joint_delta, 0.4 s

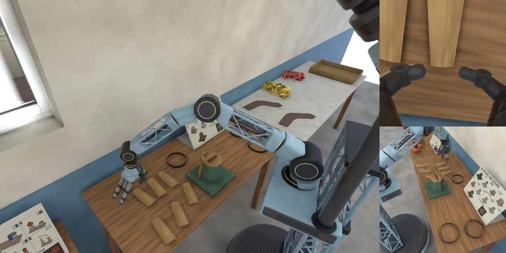R joints -8 64 22 69 -26 52 -46, 849 287 54, 0 -1 -100, 16 99 0, 52, tips 0 -39 161, 30 125 157, 0 36 163, -30 123 159. Torso joints 558. Base. Camera 166 912 1130, 38 -71 -59, -88 -48 2

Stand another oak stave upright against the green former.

R496525493491496483501501t500501500i500500500m500501500r500502498
